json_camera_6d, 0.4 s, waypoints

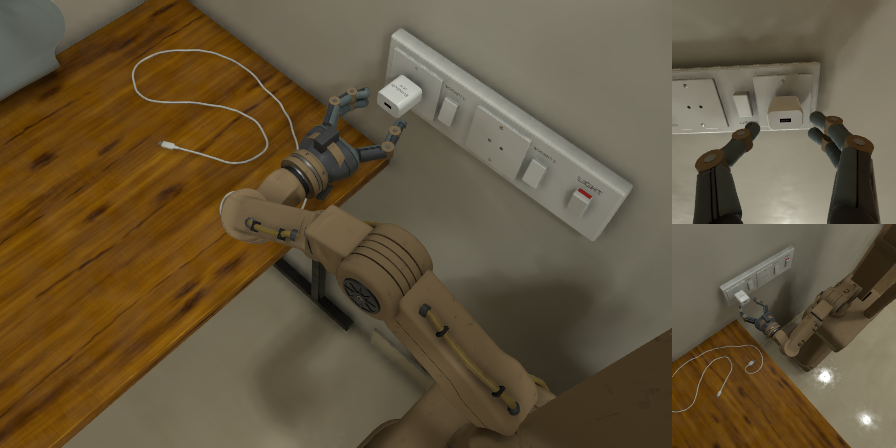R 57 -145 937, 69 -60 40, -72 -60 34, 50, tips 0 -32 122, 10 32 123, -10 32 123. Camera 932, 4 -52 -85
{"arm": {"position": [0.057, -0.145, 0.937], "rotation": [-0.042, 0.523, 0.851, -0.722, -0.605, 0.336], "gripper": 0.050, "thumb": [0.000, -0.032, 0.122], "index": [0.010, 0.032, 0.123], "middle": [-0.010, 0.032, 0.123]}}

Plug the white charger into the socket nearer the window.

{"arm": {"position": [0.057, -0.145, 0.938], "rotation": [-0.041, 0.522, 0.852, -0.722, -0.605, 0.335], "gripper": 0.036, "thumb": [0.000, -0.025, 0.122], "index": [0.010, 0.025, 0.124], "middle": [-0.010, 0.025, 0.123]}}
